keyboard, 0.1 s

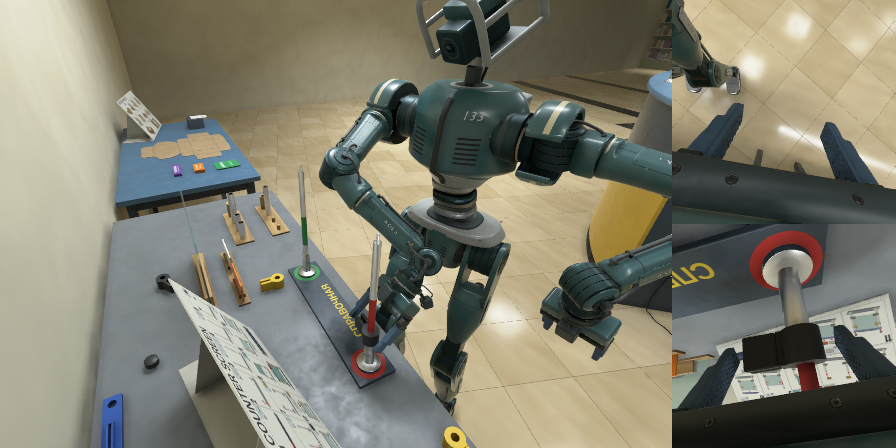R 70 610 536, -64 71 -30, 44 1 -90, 100. L 476 554 464, 36 90 26, 58 0 -81, 82. Base. Camera 721, 0 52 85, 100 0 0

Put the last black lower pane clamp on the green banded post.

R> d4 r5 w2
